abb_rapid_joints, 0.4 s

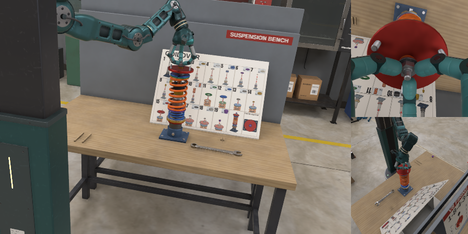R joints 28 69 53 -42 -108 -118, 566 -332 352, 0 0 -100, 31 95 0, 17, tips 0 -20 135, 14 8 136, -13 8 135. Torso joints 654. Base. Camera -887 -551 692, 92 14 -37, 18 -98 9
MoveAbsJ [27.6,68.5,52.9,-41.5,-107.9,-117.5], vmax, fine, tool0;
g_MoveTo 17.5;
Set_thumb [0.0,-19.6,135.3];
Set_index [14.1,8.1,135.7];
Set_middle [-13.2,7.6,134.9];
Set_torso [654.1];
Set_base [0.0,0.0,0.0];

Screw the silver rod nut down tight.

MoveAbsJ [30.4,60.1,72.8,-22.3,-97.9,-154.4], vmax, fine, tool0;
g_MoveTo 19.3;
Set_thumb [0.0,-17.5,136.3];
Set_index [13.8,8.1,136.4];
Set_middle [-13.9,7.6,135.9];
